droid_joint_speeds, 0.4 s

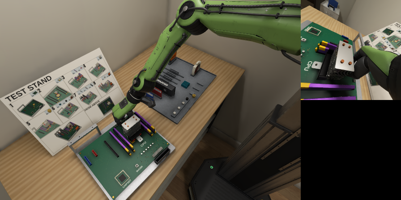R joints -51 75 79 -5 96, 281 -614 57, 2 0 -100, 90 -44 2, 5, tips 12 32 125, 18 58 126, 7 45 70, -10 42 62. Torso joints 829. Base. Camera 523 -263 730, -48 -40 -78, -63 77 0

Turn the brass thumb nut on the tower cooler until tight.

[0.00, 0.00, 0.00, 0.00, 0.00, 0.90, -0.006, -0.043, 0.010, -0.009, 0.044, 0.010, 0.000, 0.000, 0.000, 0.000, 0.000, 0.000, 0.000, 0.000, 0.000, 0.000]
